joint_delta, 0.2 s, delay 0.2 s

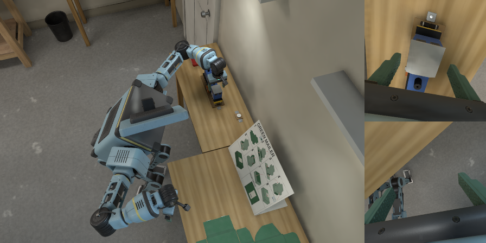R joints 48 108 13 121 119 -102 34, 349 -422 200, 0 0 -100, 0 -100 0, 110. L joints 140 71 -85 111 101 -106 -22, 455 388 139, 1 1 -100, -89 -46 -1, 82. Torso joints 281. Base. Camera 535 -773 1645, -14 50 -86, 98 20 -4

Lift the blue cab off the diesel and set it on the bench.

L440520483531455563500500 B500500500
